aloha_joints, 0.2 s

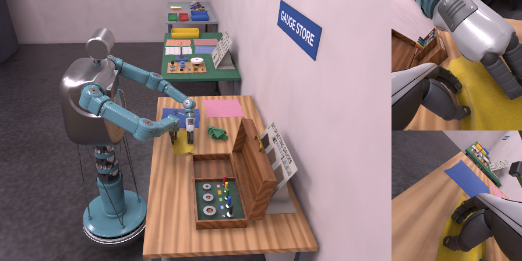R joints 69 25 -96 85 85 -38 -27, 436 -9 15, 0 0 -100, 13 99 0, 40, tips 15 19 125, 24 74 125, 7 75 125. L joints 69 6 -87 45 105 -50 -60, 535 -10 17, -1 0 -100, -11 99 0, 40, tips 15 -19 125, 24 -74 125, 6 -74 126. Torso joints 378. Base. Camera 470 -1682 1143, 5 84 -53, 100 -6 0
[1.210, 0.112, -1.511, 0.785, 1.827, -0.865, -1.045, 0.42, 0.015, -0.019, 0.125, 0.024, -0.074, 0.125, 0.006, -0.074, 0.126, 1.207, 0.434, -1.671, 1.491, 1.476, -0.667, -0.478, 0.42, 0.015, 0.019, 0.125, 0.024, 0.074, 0.125, 0.007, 0.075, 0.125, 0.378, 0.000, 0.000, 0.000]

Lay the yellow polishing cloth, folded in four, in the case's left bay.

[1.205, 0.104, -1.507, 0.766, 1.830, -0.867, -1.058, 0.43, 0.015, -0.019, 0.124, 0.023, -0.074, 0.125, 0.006, -0.074, 0.125, 1.200, 0.429, -1.671, 1.478, 1.480, -0.664, -0.489, 0.42, 0.015, 0.019, 0.125, 0.024, 0.074, 0.125, 0.007, 0.075, 0.125, 0.378, 0.000, 0.000, 0.000]
